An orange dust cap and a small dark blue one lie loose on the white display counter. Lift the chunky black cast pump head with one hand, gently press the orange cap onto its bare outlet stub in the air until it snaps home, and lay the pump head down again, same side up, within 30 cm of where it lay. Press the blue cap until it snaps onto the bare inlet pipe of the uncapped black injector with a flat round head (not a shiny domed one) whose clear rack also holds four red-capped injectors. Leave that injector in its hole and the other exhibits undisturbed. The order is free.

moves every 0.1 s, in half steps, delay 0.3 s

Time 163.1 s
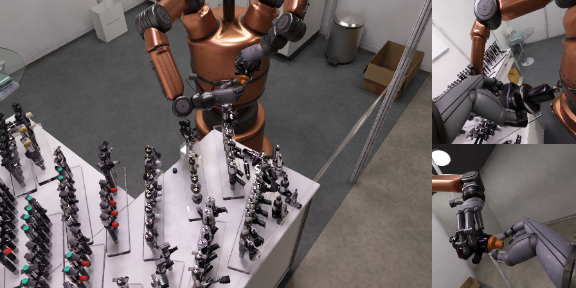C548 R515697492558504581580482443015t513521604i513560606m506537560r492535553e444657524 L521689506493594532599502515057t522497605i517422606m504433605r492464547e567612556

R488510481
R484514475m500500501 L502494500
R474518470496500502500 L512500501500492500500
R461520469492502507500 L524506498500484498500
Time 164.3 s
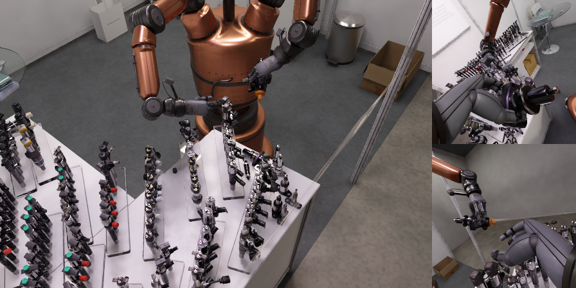C548 R491707482560535572579487441014t512521604i513558606m505536562r492534555e439658526 L532699496487596524588500548057t520497605i517422606m504433605r492464547e570613556

R430522502474508526500 L531530457496464496500t499457490i501525498
R432522501474508528500 L531528455494464496500
R434520501474508528500 L533530455494464494500
R436522503474508526500 L533530457496464494500
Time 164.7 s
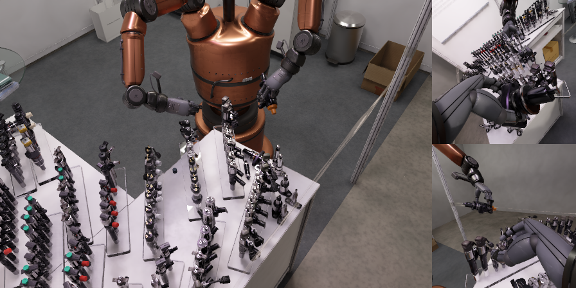C548 R475712482554559559578491438014t512521604i513558606m505536562r492534555e433649531 L538708486485597518571498570057t520497605i518422606m504433605r492464547e571616553

R436528503474508526500 L531530455496464496500
R434536503476508526500 L530528453496464496500
R434546503476510526500 L528526454496464494500
R434556503474510528500 L524522454496464496500
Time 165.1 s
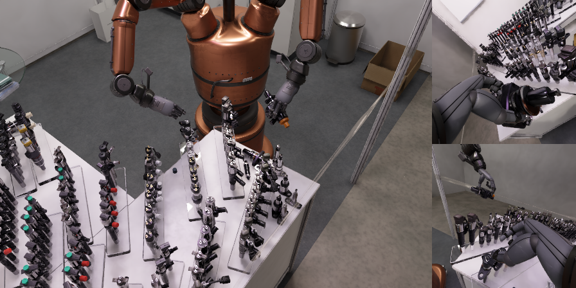C548 R461718482543580542575494434014t512521604i513558606m505536562r492534555e429641537 L545716475484598510549499587057t519497605i518422606m505433605r492464547e572620549

R438566505474508528500 L520518452496464496500
R446574506476508528500 L518514452498464496500
R463576509476508528500 L514510453498464498500
R481572512476508528500 L514510453498464498500
